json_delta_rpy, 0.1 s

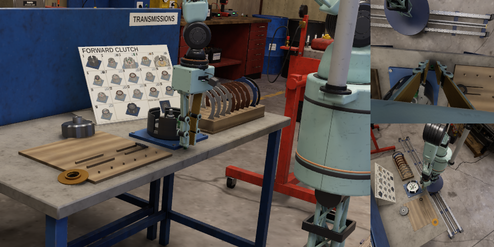R 404 315 30, 0 0 -100, 5 100 0, 24. Camera -522 1673 535, 55 -79 -27, -81 -59 8

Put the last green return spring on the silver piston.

{"arm": {"grip": 0.00}}
